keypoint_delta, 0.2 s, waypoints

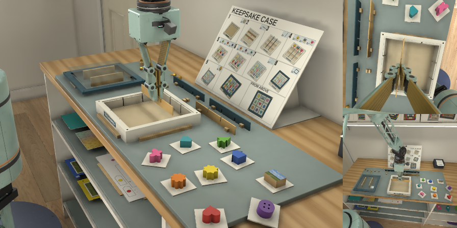R -46 460 1128, 1 100 0, -88 1 -48, 2. Base. Camera 546, 0 43 91, 100 0 0

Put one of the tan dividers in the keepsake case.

R499500499498500496506500500 B500500500
